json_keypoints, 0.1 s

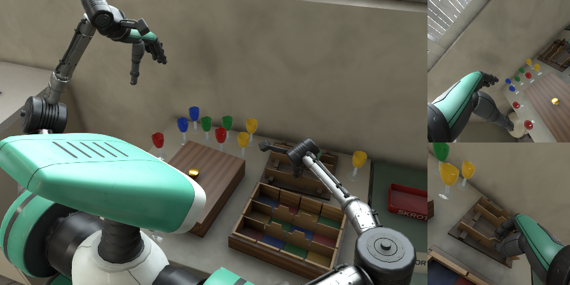R 674 -123 70, 6 1 -100, 98 19 6, 2, tips 15 37 124, 23 55 125, 6 53 126, -10 40 66, -21 39 59. L 517 265 395, 0 1 -100, -100 0 0, 96, tips 15 12 123, 21 -106 124, 4 -106 125, -13 -107 122, -28 -104 102. Base. Camera -97 -338 880, 62 41 -66, 53 -85 -4
{"right": {"points": [667.4, -123.7, 189.4, 663.5, -124.6, 68.9, 685.2, -120.4, 70.2], "thumb": [14.7, 37.1, 124.3], "index": [23.4, 55.2, 125.3], "middle": [6.0, 53.4, 125.6], "ring": [-9.6, 40.1, 66.0], "little": [-20.9, 39.2, 59.3]}, "left": {"points": [516.3, 264.0, 515.1, 458.8, 264.4, 394.9, 574.8, 265.0, 395.4], "thumb": [15.1, 12.0, 123.1], "index": [21.1, -105.7, 124.2], "middle": [4.0, -106.2, 125.3], "ring": [-12.5, -106.9, 121.5], "little": [-28.1, -104.4, 102.2]}, "base": [0.0, 0.0, 0.000]}

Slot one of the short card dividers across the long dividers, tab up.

{"right": {"points": [667.6, -123.7, 189.5, 664.8, -124.4, 69.1, 684.4, -120.7, 70.3], "thumb": [14.7, 39.7, 124.1], "index": [23.4, 51.8, 125.2], "middle": [6.0, 50.8, 125.3], "ring": [-9.7, 40.4, 65.9], "little": [-21.2, 39.3, 58.4]}, "left": {"points": [516.5, 263.9, 514.9, 459.0, 264.4, 394.7, 575.0, 265.0, 395.2]}, "base": [0.0, 0.1, 0.000]}
